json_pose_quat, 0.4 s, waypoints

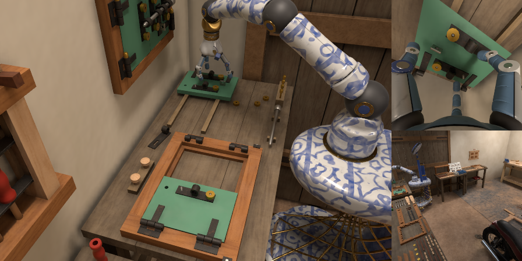R 587 -262 885, 1 -1 -100, 100 2 1, 108, tips 0 -82 147, 45 26 146, -45 26 146. Base. Camera 275 882 1557, 24 -73 -64, -95 -30 -1
{"arm": {"position": [0.587, -0.262, 0.885], "rotation": [0.005, 0.701, 0.713, 0.001], "gripper": 0.108, "thumb": [0.000, -0.082, 0.147], "index": [0.045, 0.026, 0.146], "middle": [-0.045, 0.026, 0.146]}, "base": [0.000, 0.000, 0.000]}

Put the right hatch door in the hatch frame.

{"arm": {"position": [0.591, -0.263, 0.857], "rotation": [0.004, 0.703, 0.711, 0.003]}}
